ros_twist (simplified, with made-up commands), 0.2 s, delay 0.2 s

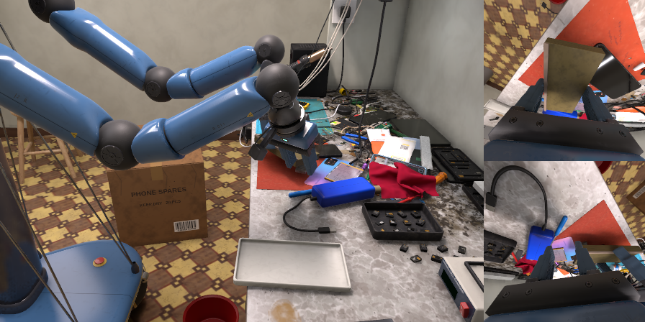R 734 -150 83, 28 37 -88, -80 60 0, 41. L 706 2 67, 18 -30 -94, 82 57 -2, 74. Camera 631 -881 474, -3 88 -47, 100 3 0

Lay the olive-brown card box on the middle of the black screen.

right_twist: {linear: {x: 0.000, y: 0.000, z: 0.000}, angular: {x: 0.00, y: 0.00, z: 0.00}}
right_gripper: {position: 0.041}
left_twist: {linear: {x: 0.082, y: 0.067, z: -0.001}, angular: {x: -0.04, y: 0.01, z: 1.30}}
left_gripper: {position: 0.071}
